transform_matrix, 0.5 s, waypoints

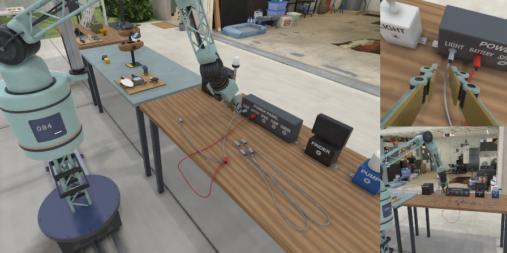R 429 861 79, -6 58 -81, 99 12 1, 26. Base. Camera 1209 24 742, -67 47 -57, 57 82 0
matrix: -0.103 0.993 -0.062 0.429 0.805 0.120 0.580 0.861 0.584 0.010 -0.812 0.079; gripper: 0.026
base: 0.000 0.000 0.000

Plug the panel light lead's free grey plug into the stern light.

matrix: -0.546 0.746 -0.381 0.348 0.613 0.666 0.426 0.706 0.572 -0.001 -0.821 0.105
base: 0.000 0.000 0.001
